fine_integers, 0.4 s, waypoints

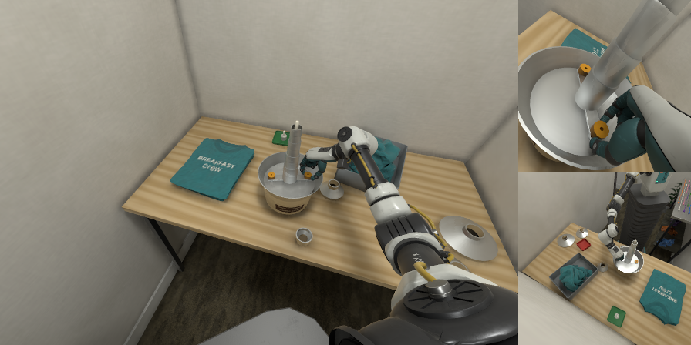R 527 -429 145, 6 16 -99, 82 55 14, 14, tips 18 26 124, 15 66 125, 7 44 64, -9 41 57, -22 41 52. Base. Head -23 46. Camera 67 -36 750, 64 -27 -72, -39 -92 0
52717,-42859,14475,-14493,-27502,-2622,1383,1780,2627,12432,1544,6619,12518,666,4402,6352,-943,4133,5684,-2193,4084,5154,0,0,0,-3988,7987

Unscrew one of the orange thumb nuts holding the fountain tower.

52496,-42880,14360,-22134,-21741,-3452,1896,1599,2239,12425,1474,6957,12515,666,4384,6875,-1020,4035,6086,-2095,3962,5353,3,-8,4,-3972,7990
